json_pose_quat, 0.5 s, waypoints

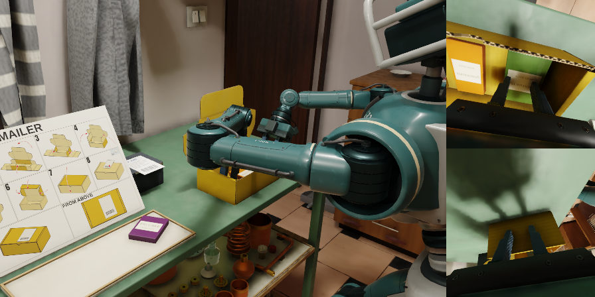R 519 -142 811, -3 61 -79, -100 -4 0, 33. L 515 44 792, 15 0 -99, -2 100 0, 41. Base. Camera -204 896 1359, 61 -70 -38, -75 -66 2
{"right": {"position": [0.519, -0.142, 0.811], "rotation": [0.224, -0.680, 0.657, 0.235], "gripper": 0.033}, "left": {"position": [0.515, 0.044, 0.792], "rotation": [0.073, -0.010, 0.997, 0.000], "gripper": 0.041}, "base": [0.000, 0.000, 0.000]}

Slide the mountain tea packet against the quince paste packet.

{"right": {"position": [0.520, -0.142, 0.811], "rotation": [0.224, -0.680, 0.657, 0.237]}, "left": {"position": [0.515, 0.025, 0.785], "rotation": [0.071, -0.011, 0.997, 0.000]}}
